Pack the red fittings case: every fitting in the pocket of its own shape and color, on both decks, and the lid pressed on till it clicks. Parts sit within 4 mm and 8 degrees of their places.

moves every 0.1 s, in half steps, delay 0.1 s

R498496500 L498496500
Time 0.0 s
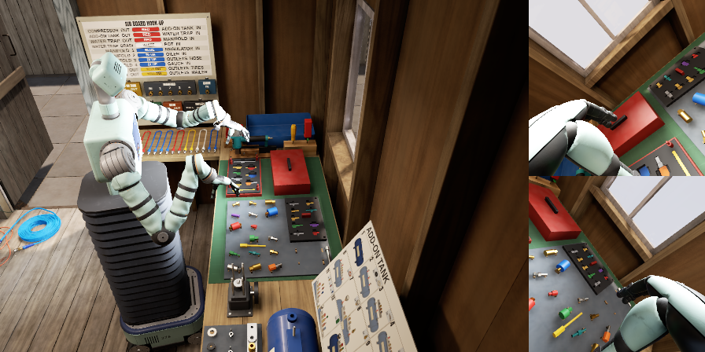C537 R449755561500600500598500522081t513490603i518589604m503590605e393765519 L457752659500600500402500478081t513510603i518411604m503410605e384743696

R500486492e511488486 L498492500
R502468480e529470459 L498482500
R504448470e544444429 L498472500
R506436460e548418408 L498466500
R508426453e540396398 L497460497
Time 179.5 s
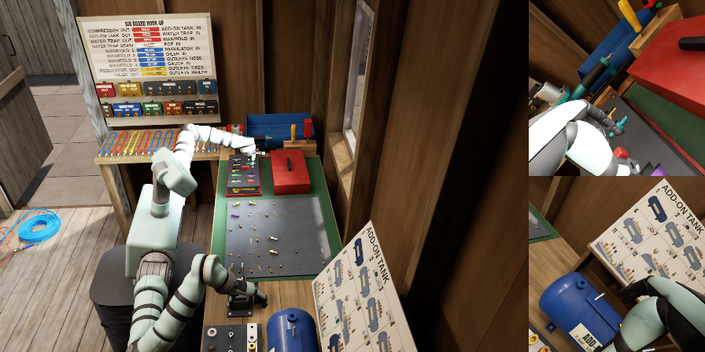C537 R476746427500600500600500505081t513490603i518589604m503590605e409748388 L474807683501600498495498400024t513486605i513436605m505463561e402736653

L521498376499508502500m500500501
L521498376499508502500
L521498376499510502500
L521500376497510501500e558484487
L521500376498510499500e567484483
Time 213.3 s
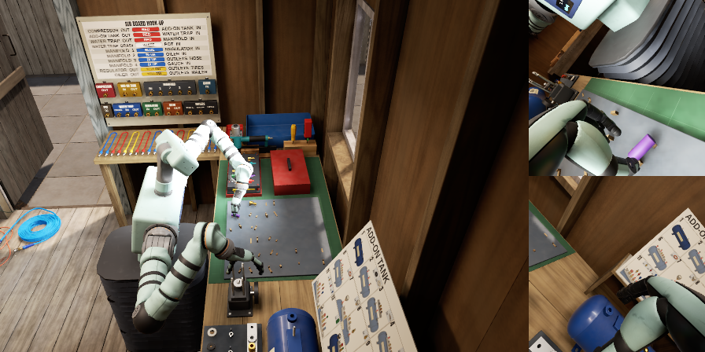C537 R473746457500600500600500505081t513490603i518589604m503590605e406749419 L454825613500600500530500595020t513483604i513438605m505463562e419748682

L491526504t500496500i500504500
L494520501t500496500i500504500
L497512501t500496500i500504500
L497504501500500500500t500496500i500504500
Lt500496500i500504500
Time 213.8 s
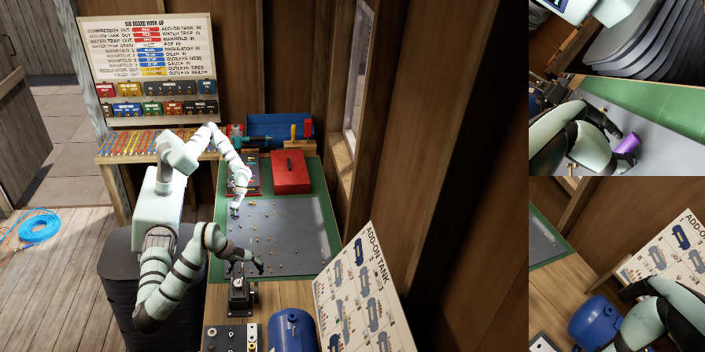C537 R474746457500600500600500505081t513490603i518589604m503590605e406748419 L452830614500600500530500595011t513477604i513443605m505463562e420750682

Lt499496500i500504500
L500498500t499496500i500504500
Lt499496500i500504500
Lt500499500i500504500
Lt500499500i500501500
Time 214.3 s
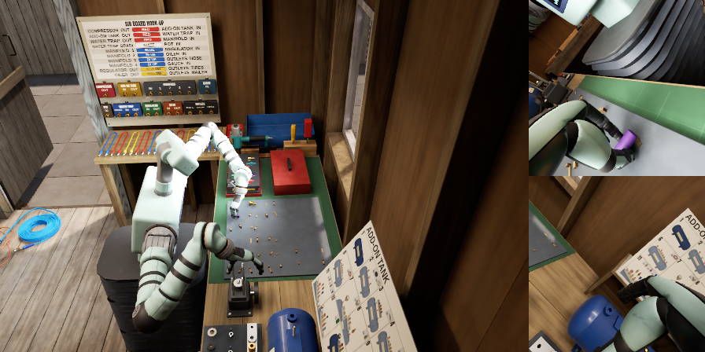C537 R474746457500600500600500505081t513490603i518589604m503590605e406748419 L453831614500600500530500595005t513473605i513448606m505463562e420750682

Lt501494498i501505498m500500499
L497494501t501488496i502510496m500500497
L499472502t501485495i502512496
L500446504i502512496m500500497
L502422523500496500500m500500497
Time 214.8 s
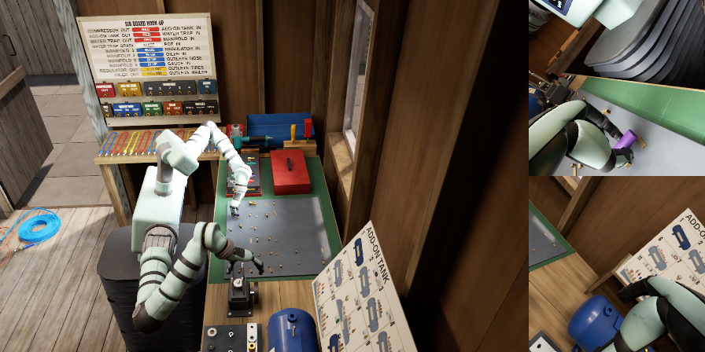C537 R474746457500600500600500505081t513490603i518589604m503590605e406748419 L453825614500600500530500595003t512471604i513449605m505463560e418747682

L510410549500490500500t502488496
L517424579499486502500m500500497
L524448602499484502500
L528470617500484500500
L530486622500484500500m500500498
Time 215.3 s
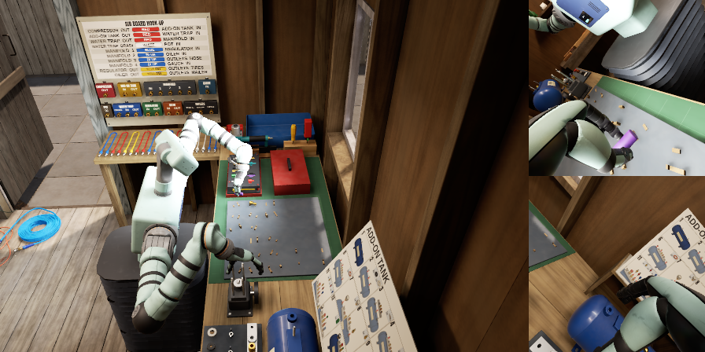C537 R473746457500600500600500505081t513490603i518589604m503590605e406749419 L459808637500600499518500598003t512471604i514449605m505463556e403738684

L530494622502484501500
L530498622502484501500
L530498622503484499500m500499498
L526502620503484499500
L523514604503486499500
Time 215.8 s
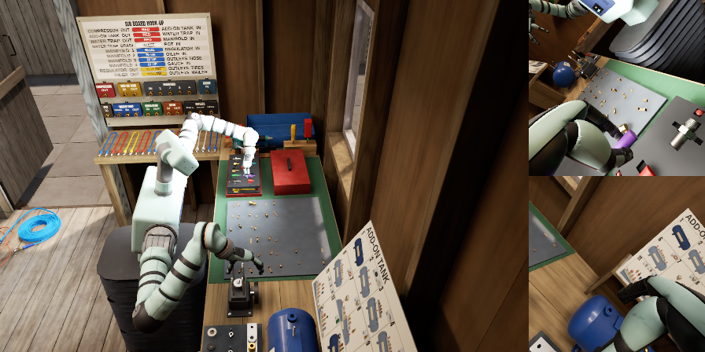C537 R473746457500600500600500505081t513490603i518589604m503590605e406749419 L468807670500600499502501600003t512471604i514449605m505462553e404740684

L518528580503490499500e536522499
L509534546503494499500e532516499
L503532518
L499520506
hold
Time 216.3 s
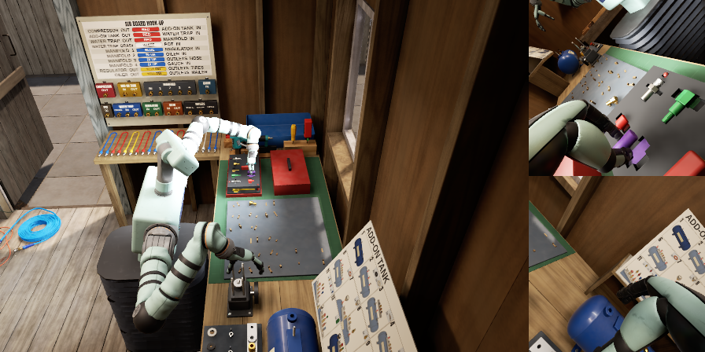C537 R474746457500600500600500505081t513490603i518589604m503590605e406749419 L471815682500600499497501600003t512471604i514449605m505462553e410744684

hold
hold
L499500502501504503500
L497502505501508503500
L498506503499506502500t503488496
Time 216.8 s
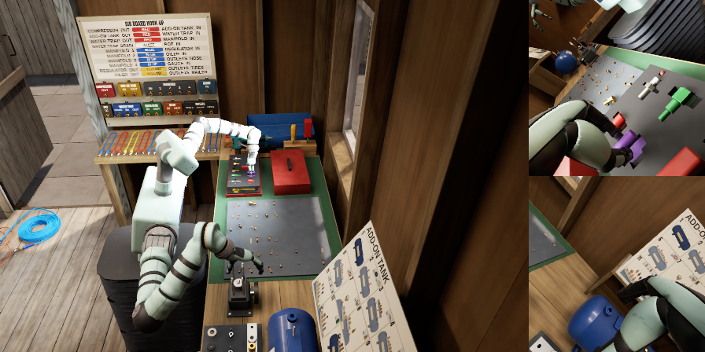C537 R473746457500600500600500505081t513490603i518589604m503590605e406749419 L471816682499600500500500600003t512471604i514449605m505462553e411744684

L497510501
L498508499
L498504499
hold
hold
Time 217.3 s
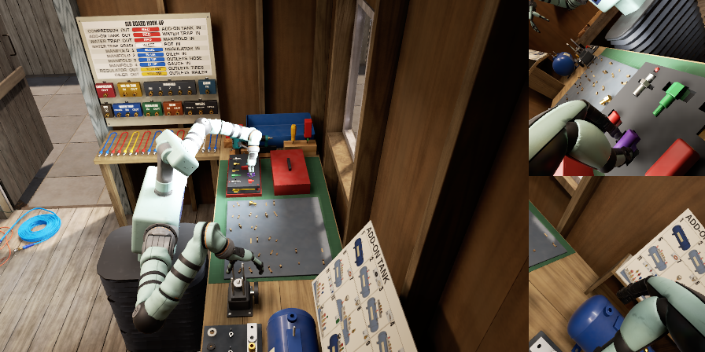C537 R473746457500600500600500505081t513490603i518589604m503590605e406749419 L471818683499600499501501600003t513471604i514449605m505462553e412746684

hold
L498498499503500499500t501494498i500506498
Lt499500500i500501500
L497496498503500499500t500501500i500499500
L497496498504500500500t500501500i500498500
L498494499t500502500i500498500
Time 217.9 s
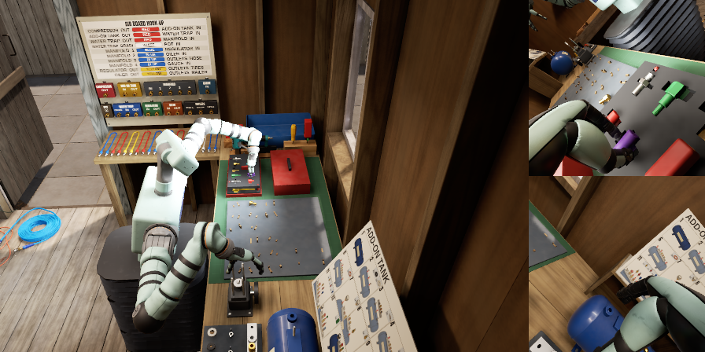C537 R473746457500600500600500505081t513490603i518589604m503590605e406749419 L470818682499600502501498600006t513473604i513448605m505462553e411745684

L499488497t500503500i500497500
L499466494t500509500i500492500m500501503
L499446483500504500500t500512500i500490500
L503448443498512499500m500500505
L507462405497518501500m500500505
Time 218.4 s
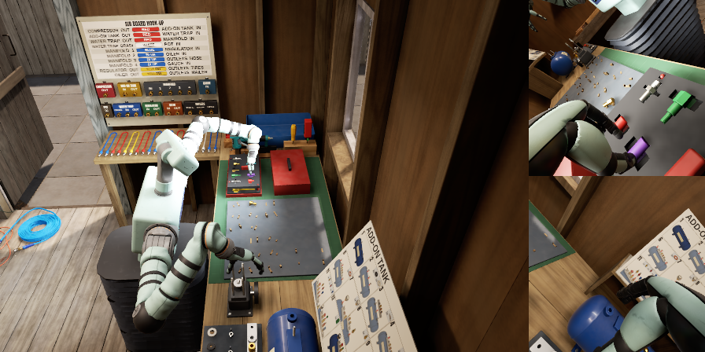C537 R473746457500600500600500505081t513490603i518589604m503590605e406748419 L471811679499600503504497600019t513482604i513439605m505463555e409742684

L510480386497524501500m500500505
L512494378498526499500m500501504
L512506375496526500500
L508520382496526500500
L505540409496522500500m500500501e554522489
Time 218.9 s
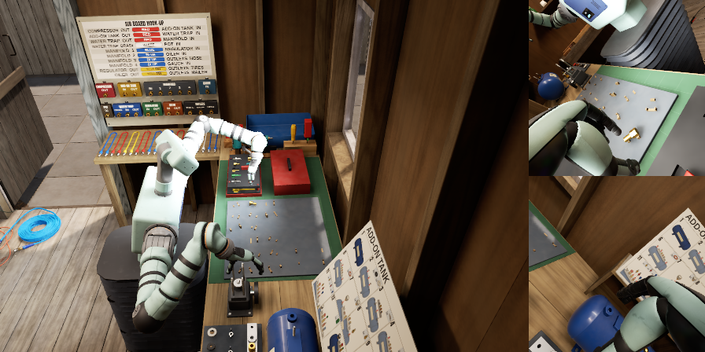C537 R474746457500600500600500505081t513490603i518589604m503590605e406748419 L474809647500600501527499596024t512486604i513436605m505464562e417743682

L503558438497518501500i499499500e551526487
L501554468498512499500e537526490
L500542488
L498520496
hold
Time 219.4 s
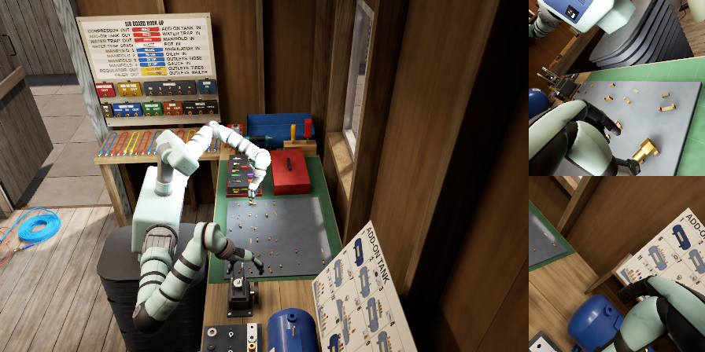C537 R474746457500600500600500505081t513490603i518589604m503590605e406749419 L474822635500600500538500593024t512486604i512435605m505464562e424749680

L497498501
hold
L497500501t500497500i500503500
L492510502t500495500i500505500
L487520506t500495500i500505500
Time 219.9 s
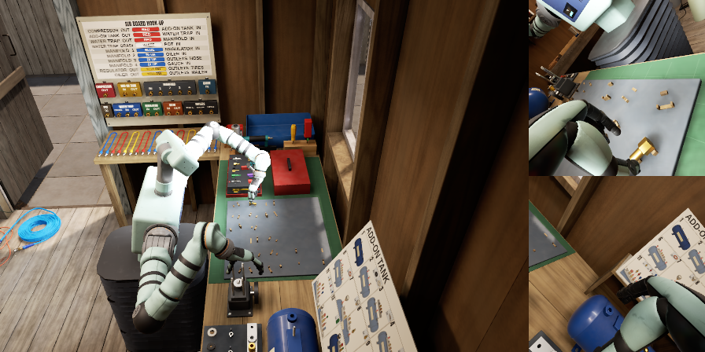C537 R474746457500600500600500505081t513490603i518589604m503590605e406749419 L474823635500600500538500593023t513485604i512436605m505464562e424749680

L487524506t500495500i500505500
L491524504t500496500i500505500
L494520501t500496500i500505500
L497512501t500496500i500505500
L498504499t500496500i500506500
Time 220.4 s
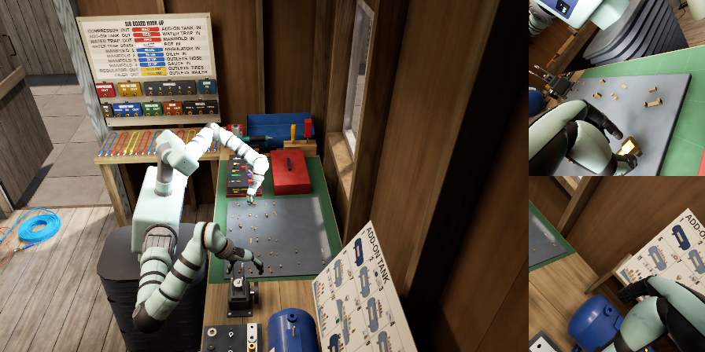C537 R473746457500600500600500505081t513490603i518589604m503590605e406749419 L472830636500600500538500593012t513479604i512444605m505464562e424752680

L498500499t500496500i501506500
Lt500496500i501506500
Lt501500500
Lt501496499i501505499
Lt501491497i501509496m500500498
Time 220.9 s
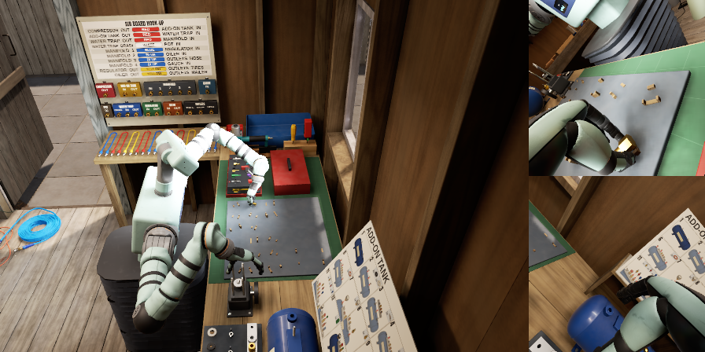C537 R473746457500600500600500505081t513490603i518589604m503590605e406749419 L472830636500600500538500593008t512477605i513449606m505464562e424752680

Lt502486496i502512495m500500497
hold
Lt501491498i501508498m500500497
Lt501493499i501506499m500500497
L497484501
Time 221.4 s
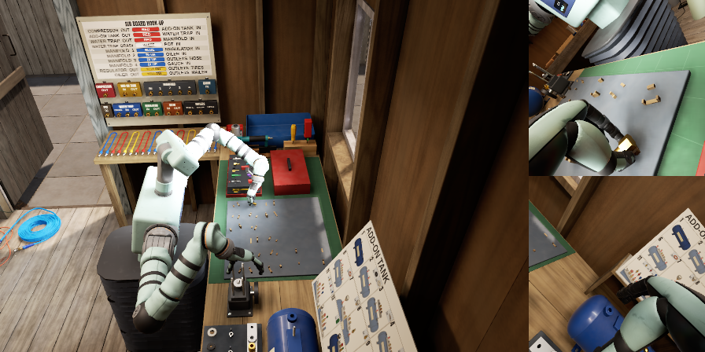C537 R474746457500600500600500505081t513490603i518589604m503590605e406749419 L472830636500600500538500593006t512475604i513450605m505463559e424752680

L497464501i501506498m500500497
L494440510500496500500
L489418526500492500500
L476418549500486500500t501493498i501507498m500499499
L465434575500482500500t501491497i501509497m500499498
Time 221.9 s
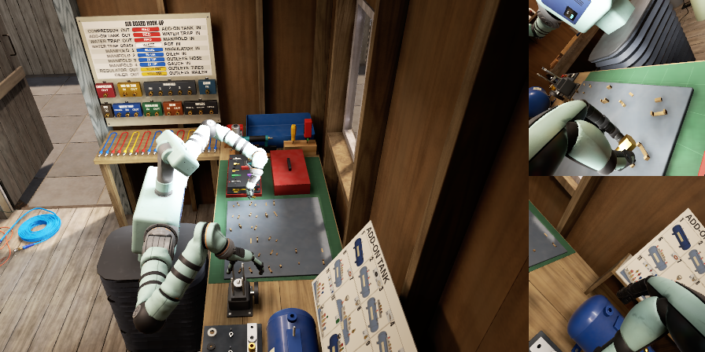C537 R474746457500600500600500505081t513490603i518589604m503590605e406749419 L470816640500600500534500594006t513475605i513449606m506463556e415743683

L456454593499482502500t501490497i501510497
L454474601499480502500t501489497i502512496
L453490605500478500500t501488496i502513495m500500499
L452496607500478500500t501486496i502514495
L452496607501480503500m500500499
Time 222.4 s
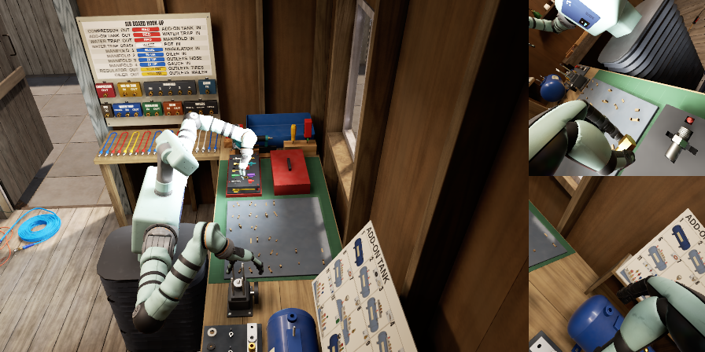C537 R473746457500600500600500505081t513490603i518589604m503590605e406749419 L459807667501600499514500599006t513475604i513450605m506462554e397736684

L453498605502482501500
L458508594502484501500
L465520575502486501500
L475530551502490501500
L488532523
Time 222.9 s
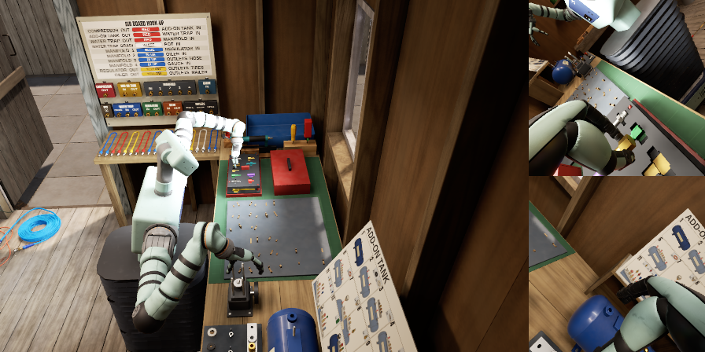C537 R473746457500600500600500505081t513490603i518589604m503590605e406749419 L448810692500600499498501600006t513474604i513450605m506462553e394737684

L496524507t501489497i502512496
L498510499t501490497i502510496
Lt501494498i501506498
Lm500500501
hold
